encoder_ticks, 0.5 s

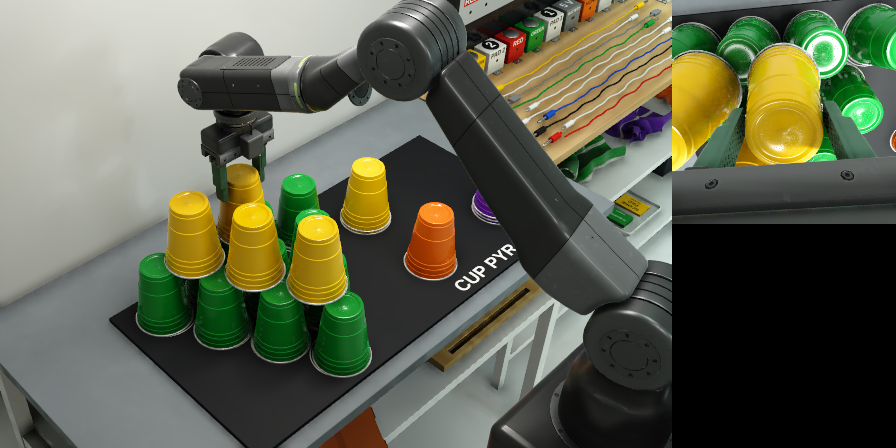R joints -12 59 50 0 71 12, 729 77 228, -1 0 -100, 0 -100 0, 66. Torso joints 533. Base. Camera -198 806 1143, 53 -55 -65, -70 -71 2
1910,2722,2612,2048,2861,2185,66,533,0,0,2048

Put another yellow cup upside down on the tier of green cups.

1910,2725,2612,2048,2858,2185,86,533,0,0,2048
